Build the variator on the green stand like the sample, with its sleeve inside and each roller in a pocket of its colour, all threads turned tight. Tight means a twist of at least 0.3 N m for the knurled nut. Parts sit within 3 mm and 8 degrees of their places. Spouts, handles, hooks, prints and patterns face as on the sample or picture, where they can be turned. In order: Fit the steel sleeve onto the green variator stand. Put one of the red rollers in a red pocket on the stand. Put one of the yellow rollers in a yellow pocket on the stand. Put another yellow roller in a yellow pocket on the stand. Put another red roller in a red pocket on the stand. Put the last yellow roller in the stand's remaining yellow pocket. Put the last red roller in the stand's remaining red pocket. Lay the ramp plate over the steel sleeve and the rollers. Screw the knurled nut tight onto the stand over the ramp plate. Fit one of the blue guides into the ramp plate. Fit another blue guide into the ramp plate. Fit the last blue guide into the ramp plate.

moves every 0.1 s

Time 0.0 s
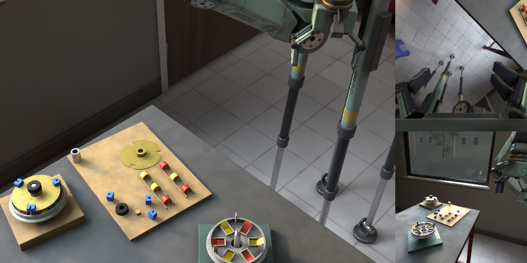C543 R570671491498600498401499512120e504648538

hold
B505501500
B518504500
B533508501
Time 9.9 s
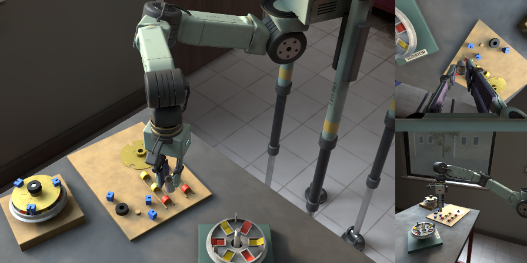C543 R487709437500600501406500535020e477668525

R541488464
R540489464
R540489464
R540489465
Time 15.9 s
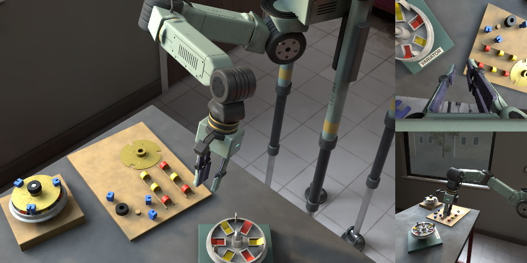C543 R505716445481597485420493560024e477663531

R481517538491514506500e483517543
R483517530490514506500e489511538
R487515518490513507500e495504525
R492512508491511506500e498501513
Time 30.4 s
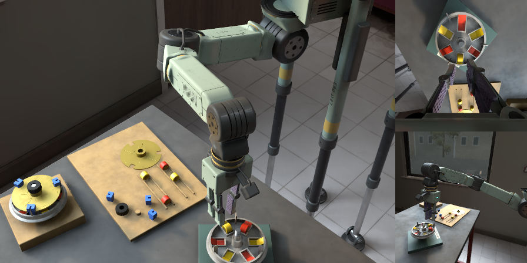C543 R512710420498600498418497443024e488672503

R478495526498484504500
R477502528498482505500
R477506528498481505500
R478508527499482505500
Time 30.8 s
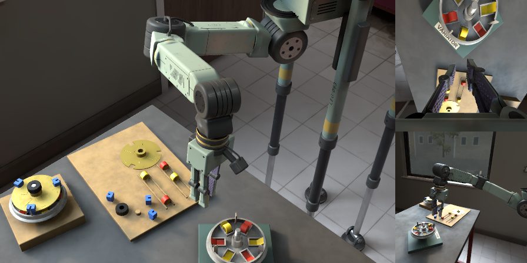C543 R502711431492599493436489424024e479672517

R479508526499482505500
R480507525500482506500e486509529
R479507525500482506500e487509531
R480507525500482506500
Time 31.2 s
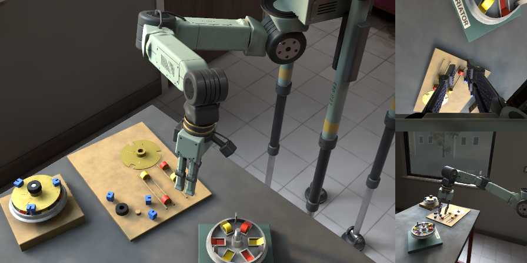C543 R494715442486598489459484410024e473675530

R479507525500482506500
R480507524500483506500
R479508525501483507500
R480508525501482507500
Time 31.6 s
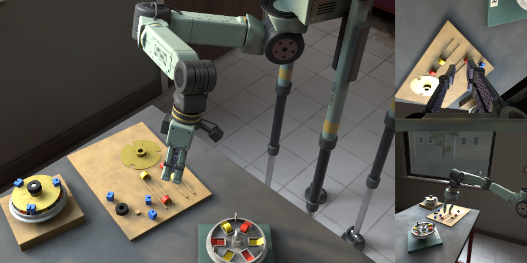C543 R485718453479597485486481403024e469678544

R480507524501482507500
R480507523502483508500
R481508522502483508500
R484508518502483508500
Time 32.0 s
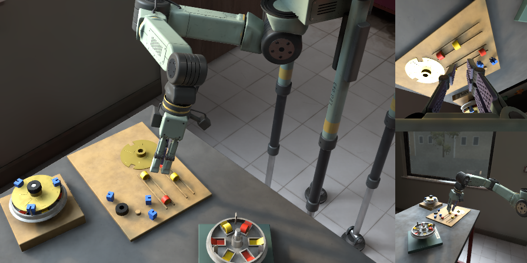C543 R477721462473594480513483402024e468680558

R486508514502483508500
R490506510503483508500e500507516
R492505507503483508500
R494504503503483509500
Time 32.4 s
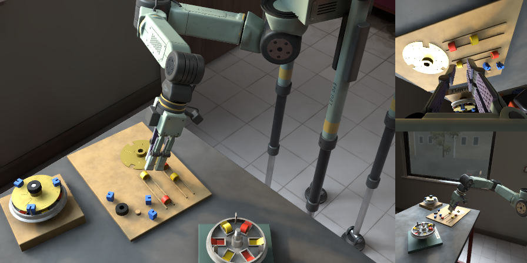C543 R473723466468592476538490408024e468683566

R496504502503483509500
R498503501503485508500
R499502500503487507500
R499501500502491505500
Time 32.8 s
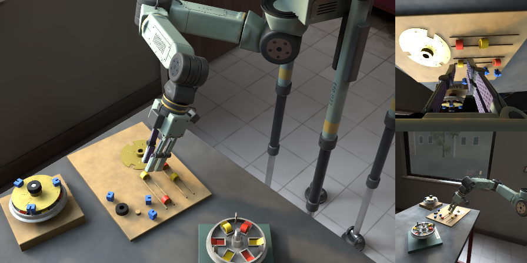C543 R472725466463589473558499418024e469682569

R499501500501496503500
hold
hold
hold
R498503498
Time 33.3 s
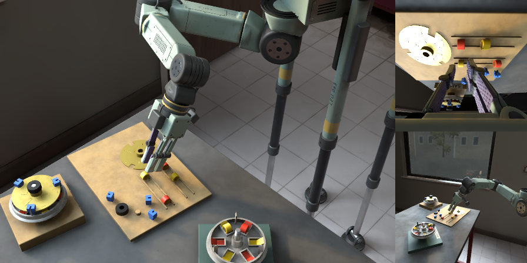C543 R472725466462588472559500419024e469682569

R496507497
R495511496
R495512497
R496508498
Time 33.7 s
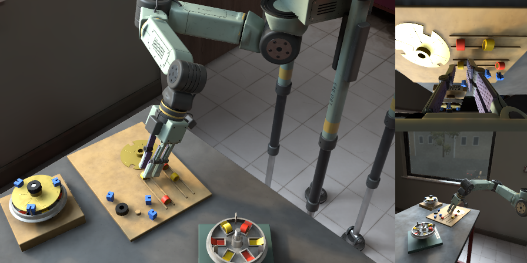C543 R470729465462588472559500419024e468684568

R498504499
R499502499
hold
hold
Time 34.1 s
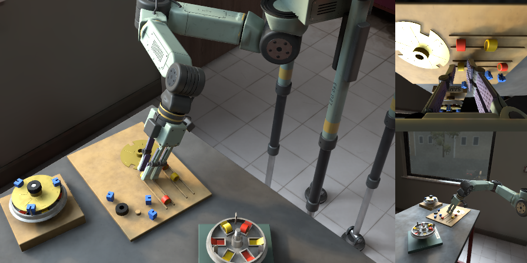C543 R469730464462588472559500419024e468684568

R500499500500500500476
hold
R500500500
hold
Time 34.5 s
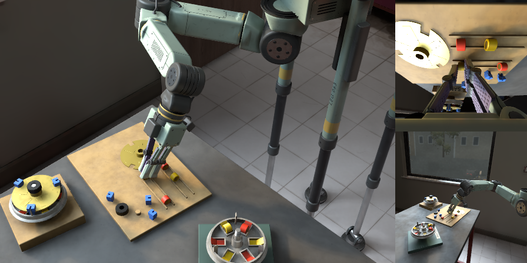C543 R469730464462588472559500419014e468684568

hold
hold
hold
hold
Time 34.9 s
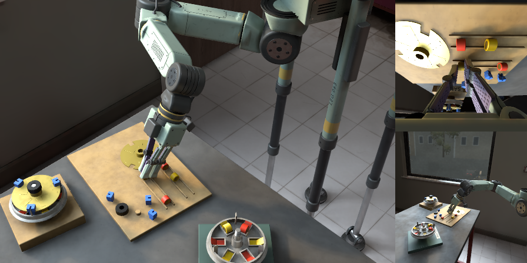C543 R469730464462588472559500419013e468684568

hold
hold
R501494499
R504486496
R513478487500501499500
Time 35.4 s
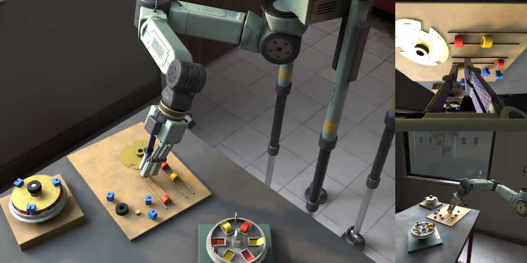C543 R470726463462588472559500419013e468683567

R524475476501502498500
R532475469501504497500e501485454
R535478466501505496500e504486450
R536480465500506494500
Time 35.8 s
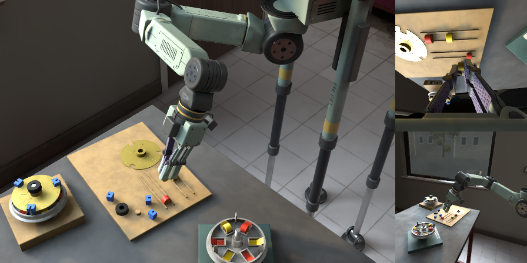C543 R484716450465591476554498416013e469676550

R536481465500507493500
R537481464501508492500
R537481464502510491500
R537481464502512490500
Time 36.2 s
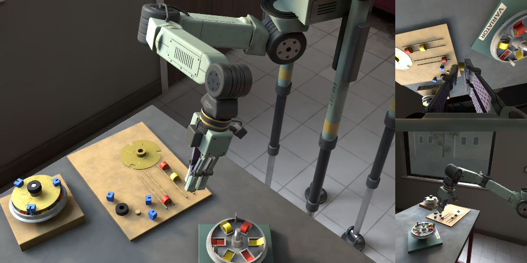C543 R499708435474595482541495409013e475670528

R537483465502513489500
R538485464502513489500
R538489464503513490500
R538495463504513491500
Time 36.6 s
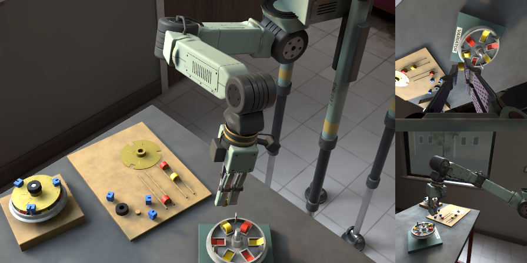C543 R516702420487599491522494403013e487667508

R537503465503512492500
R531515470502510493500
R523524478502509494500
R512525488502508495500
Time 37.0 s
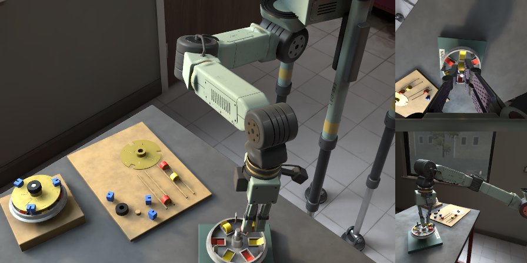C543 R528709409495600497506498400013e498670493

R505519495502506495500
R501512499502504497500
R500507500501503498500
R500504500501502499500
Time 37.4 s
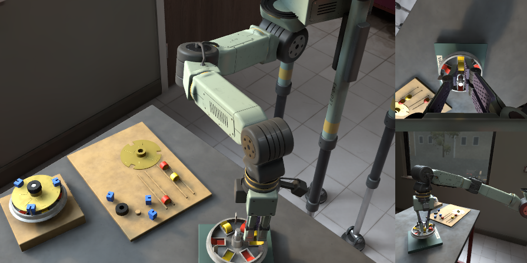C543 R528714408500600500500500400013e499673491

R500502500
R500501500
hold
hold
R499505500
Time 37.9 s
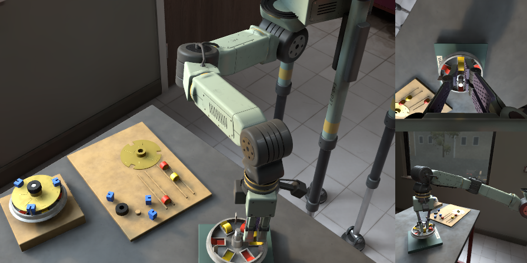C543 R528714408500600500500500400013e499674491

R499509501
R499510501
R500507500500500500510
R500504500500500500506
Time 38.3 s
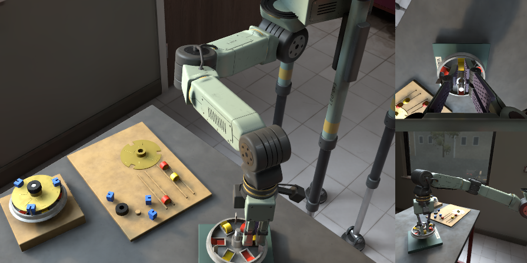C543 R528718408500600500500500400015e498675491

hold
hold
hold
hold
R500493500
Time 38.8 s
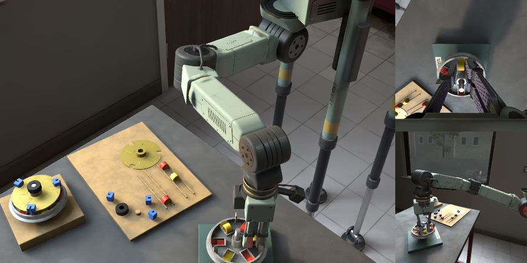C543 R528718408500600500500500400019e498676491

R499485501500500500505
R492475508499499500500e496491506
R484471517499497501500e489489514
R474481527498495503500
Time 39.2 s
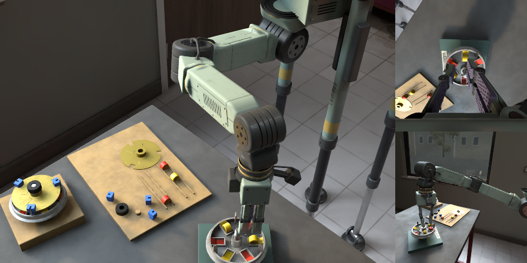C543 R524708413499600499503499400024e496672494

R465492535497493506500
R463505538496490507500
R464511537496488509500
R465514536496486510500
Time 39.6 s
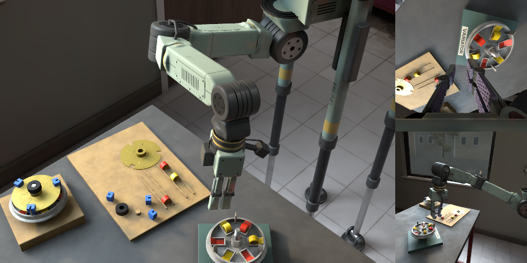C543 R509710428488599491519494402024e482672512

R465515536496485511500
R464517536496486511500
R465518534497486511500e481512547
R468518528498486511500
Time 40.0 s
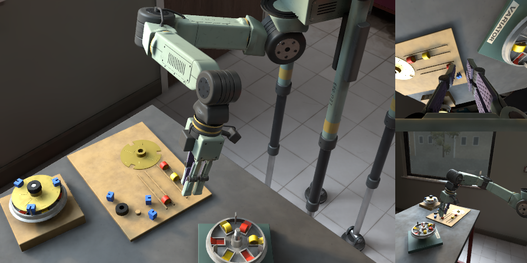C543 R494717443475595481541493409024e472675533

R473518521498487511500
R480516513498488511500
R488512506499490510500
R493508501500492508500
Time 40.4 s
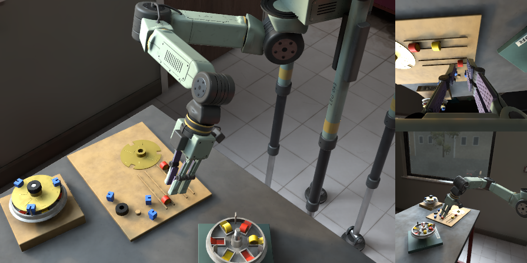C543 R486724448465590474556498417024e469678544

R496505499500495506500
R498503499500497503500
hold
R500501500
hold
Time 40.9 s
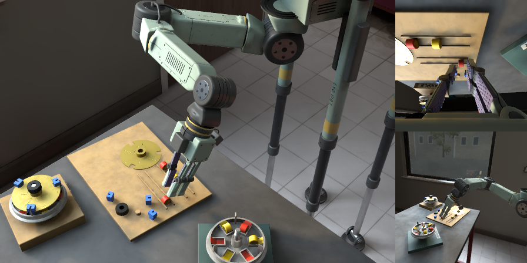C543 R485725447462589473559500419024e469678545

hold
hold
R498504499
R497508498499500501500
R496511497
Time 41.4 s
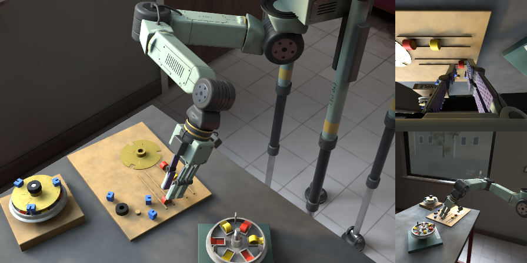C543 R485727447462588472559500419024e469679545

R496511497
R496508498
R498504498
hold
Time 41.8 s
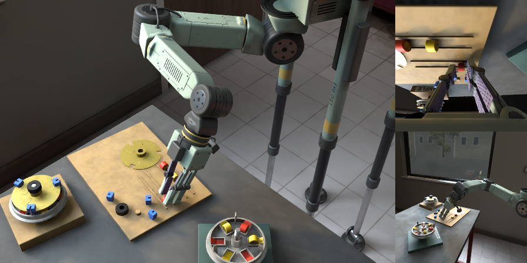C543 R483730446462588472559500419024e469680545

hold
R500500500500500500476
hold
hold
hold
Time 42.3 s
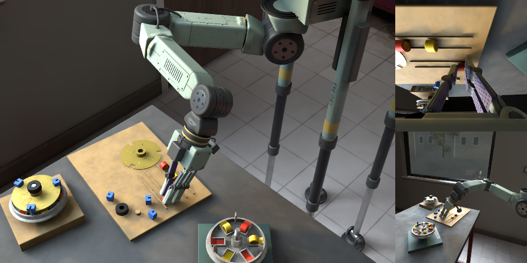C543 R483730446462588472559500419014e469680545

hold
hold
hold
hold
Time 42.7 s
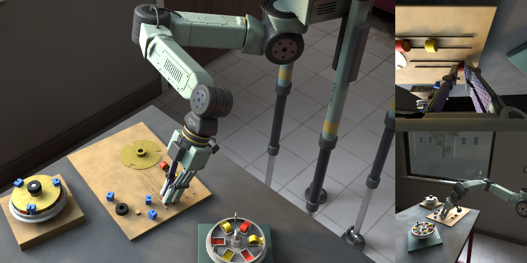C543 R483730446462588472559500419013e469680545

hold
hold
R500492500
R502483497500501499500
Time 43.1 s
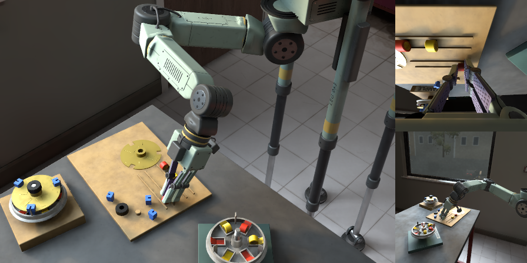C543 R483729446462588472559500419013e469680545

R510474486501504496500
R519470474501508493500
R526472463502511490500e514490450
R529479458502513488500
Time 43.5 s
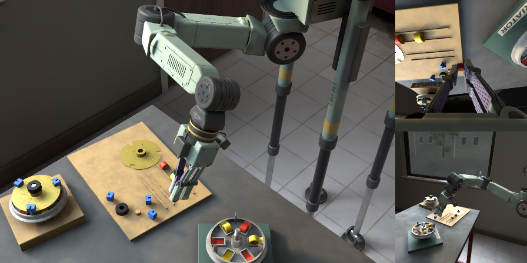C543 R490717436468592477550496414013e473675531

R531484456502514487500
R532487455503515487500
R531490457503515488500
R528495461504515489500
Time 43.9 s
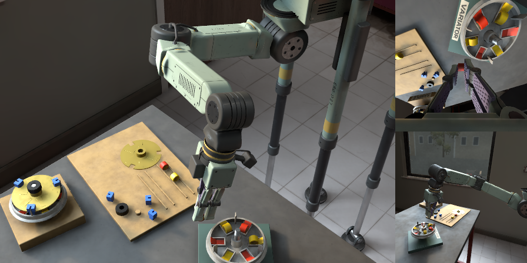C543 R504712417482598488529493405013e484673508

R522501470504516489500
R513507481504515490500
R506508491504513491500
R502506497504511493500
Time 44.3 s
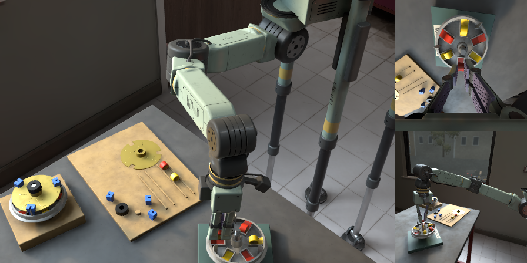C543 R510713408496600497507498400013e494675495

R501504500502507495500e502499498
R500503500501503498500e501494502
hold
hold
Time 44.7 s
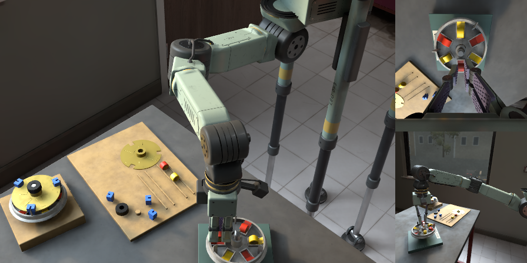C543 R511714408500600500500500400013e495674495

hold
R499505500
R499509501
R499510501500500499500
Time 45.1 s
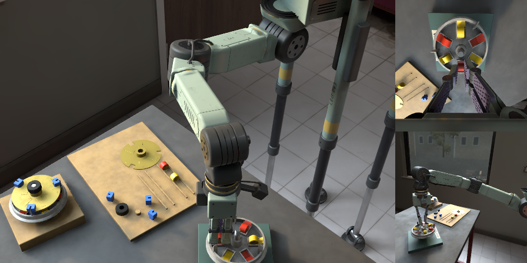C543 R511716408500600500501500400013e494675495

R500507500500500499510
R500504500500500500505
R500502500
R500501500
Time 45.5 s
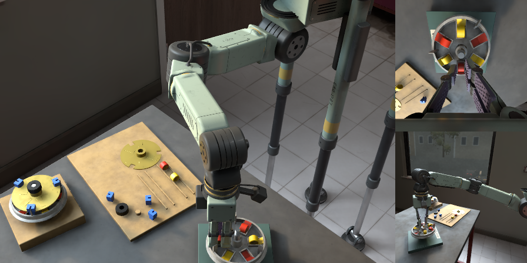C543 R510718408500600500500500400018e494676495

hold
hold
hold
R500492501
R498485505500500500506
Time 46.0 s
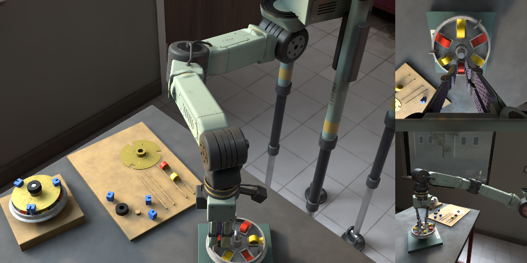C543 R511718408500600500500500400018e494675495

R493485521499498501500
R488491540498496502500
R484498552497493505500
R483504554496490507500
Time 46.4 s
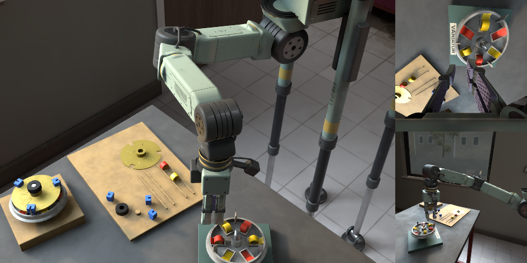C543 R506713422496600497506497400024e484672509

R483507554496487509500
R483508555496485510500
R483508556496484511500
R483509554496485511500
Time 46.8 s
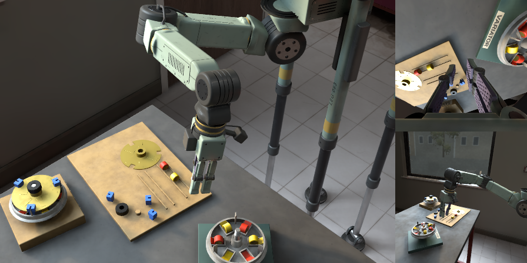C543 R499716445483598487527492404024e473672534

R482511552497485512500e488508560
R483513544498485512500e492511553
R485514531499486512500
R489513517499487512500
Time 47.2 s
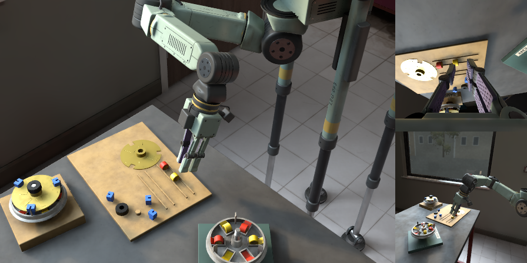C543 R492721463470593477548494413024e469676557

R493510507499490510500
R496506501499493507500
R498504500500496504500
R498503500
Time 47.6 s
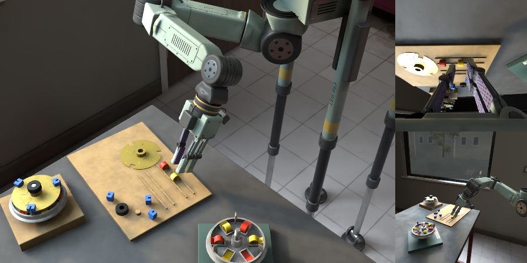C543 R490725465463589472558499419024e469676561

R499501499500499501500
hold
hold
hold
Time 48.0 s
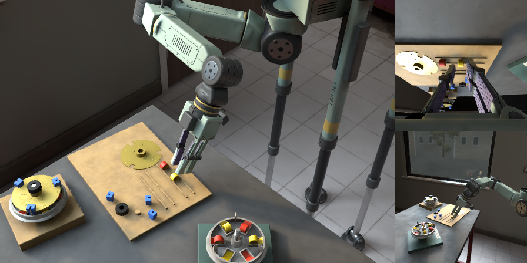C543 R490725465462588472559500419024e469676561

R499504499
R498508498
R497511497
R496511497
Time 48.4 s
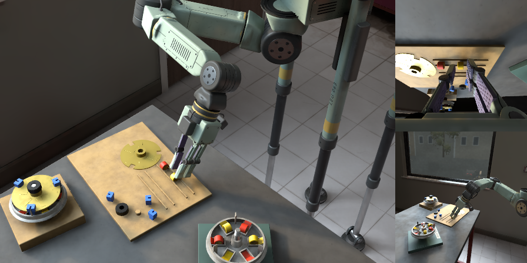C543 R489728464462588472559500419024e469678560

R497507498
R498504499
hold
hold
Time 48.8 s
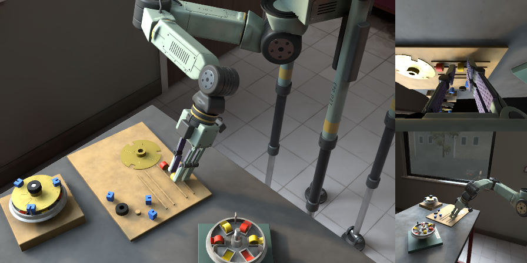C543 R488730463462588472559500419024e468679560

R500500500500500500476
hold
hold
hold
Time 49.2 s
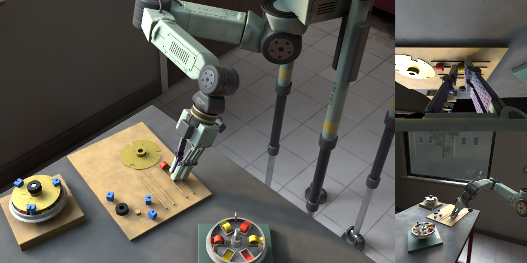C543 R488730463462588472559500419014e468679560

hold
hold
hold
hold
